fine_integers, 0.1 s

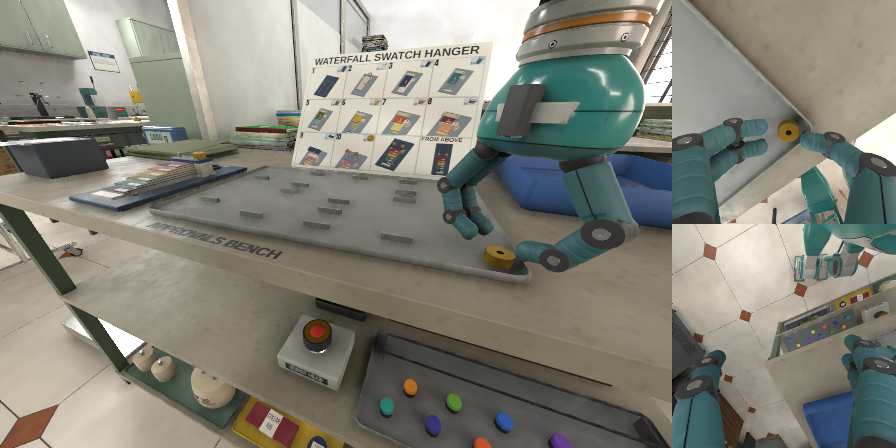R 286 -240 256, 0 -1 -100, 0 100 -1, 126, tips 0 -75 146, 12 74 147, -12 74 147. L 402 68 21, 0 0 -100, -42 -91 0, 31, tips 0 25 129, 12 -23 131, -12 -24 131. Base. Camera 161 61 139, 66 60 -45, 67 -74 0
28642,-24033,25619,-26,-31370,141,12610,0,-7490,14558,1152,7366,14673,-1151,7365,14673,40151,6806,2066,30666,-6777,-71,3131,0,2481,12906,1152,-2347,13055,-1152,-2373,13074,0,0,0

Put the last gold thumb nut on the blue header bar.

28634,-24032,25626,-26,-31371,141,12610,0,-7487,14560,1151,7360,14675,-1152,7360,14675,40219,6730,1366,30657,-6772,-59,3143,0,2490,12909,1152,-2357,13047,-1152,-2383,13065,-1,5,0
